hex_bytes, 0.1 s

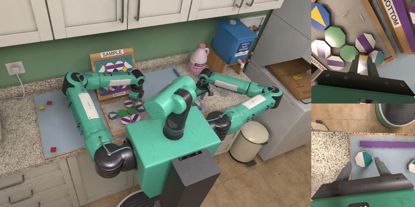R 398 1152 1125, 0 100 0, -81 0 -59, 68. L 0 1146 1055, 0 100 0, 35 0 94, 24. Base. Camera 1207, 8 73 68, 99 -11 0

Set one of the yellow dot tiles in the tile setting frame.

7F880E80280080080061B8067F4800800800800DCF800800800
